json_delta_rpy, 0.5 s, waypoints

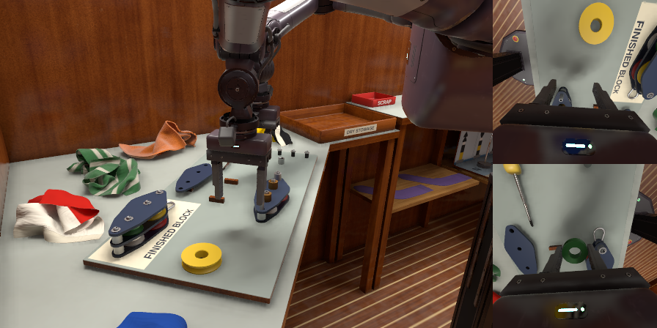R 453 -106 97, 0 0 -100, -100 -1 0, 47. L 419 131 99, 0 0 -100, 100 0 0, 72. Base. Camera 223 736 416, 27 -89 -37, -96 -29 0

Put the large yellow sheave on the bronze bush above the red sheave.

{"right": {"position": {"x": -54.3, "y": 114.6, "z": -1.0}, "rotation": {"roll": -0.1, "pitch": -0.1, "yaw": -0.3}, "grip": 0.33}, "left": {"position": {"x": 31.7, "y": 104.7, "z": -12.7}, "rotation": {"roll": 0.6, "pitch": 0.3, "yaw": 0.0}, "grip": 0.76}, "base": {"forward": -0.3, "left": 0.2, "turn_left": 0.0}}
